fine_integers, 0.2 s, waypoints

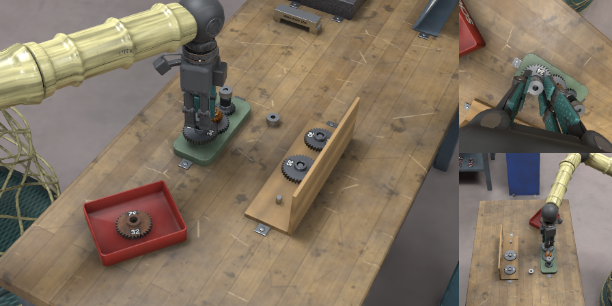R 739 80 91, 0 -1 -100, -26 96 0, 25. Base. Camera 1271 -795 1042, -33 61 -72, 87 49 2
73879,7967,9125,4155,-31119,76,2460,0,0,0

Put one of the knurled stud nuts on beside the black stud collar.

73852,8032,8702,4159,-31127,74,0,9,0,3
